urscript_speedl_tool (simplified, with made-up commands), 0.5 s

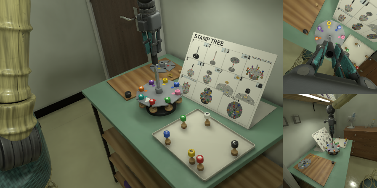R -25 480 1077, 0 100 -1, 74 0 -68, 23. Base. Camera 779, -8 54 84, 99 15 0

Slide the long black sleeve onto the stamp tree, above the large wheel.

speedl(in_tool([-0.001, 0.000, 0.035, 0.00, 0.00, 0.00]), a=5)
rq_move(254)
set_base([0.000, 0.000, 0.000])
